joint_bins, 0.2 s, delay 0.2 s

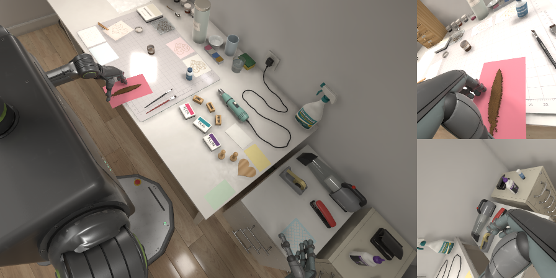R joints -25 62 107 -94 11 -105, 492 -542 960, 63 75 -20, 63 -65 -43, 114, tips 18 -13 147, 25 124 148, 5 125 149, -15 125 145, -33 123 122. L joints -23 33 129 13 -79 43, 334 456 793, -12 -6 -99, -87 -48 14, 114, tips 18 13 147, 25 -124 148, 5 -125 149, -15 -125 145, -33 -123 122. Torso joints 807. Camera 172 -311 1752, 35 27 -90, 78 -61 12

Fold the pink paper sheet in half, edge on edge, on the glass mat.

128 128 128 128 128 128 255 128 128 128 128 128 128 128 128 128 128 128 128 128 128 128 129 128 127 128 128 128 255 128 128 128 128 128 128 128 128 128 128 128 128 128 128 128 128
